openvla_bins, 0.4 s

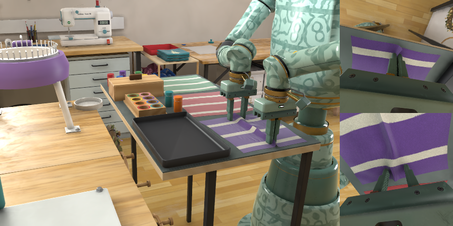R 222 10 1147, -1 94 35, -93 12 -34, 38. L 288 74 978, -1 94 35, -94 11 -33, 2. Base. Camera 427, 1 -94 -35

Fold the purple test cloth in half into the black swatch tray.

128 128 128 128 128 128 78 128 128 128 128 128 128 1 128 128 128
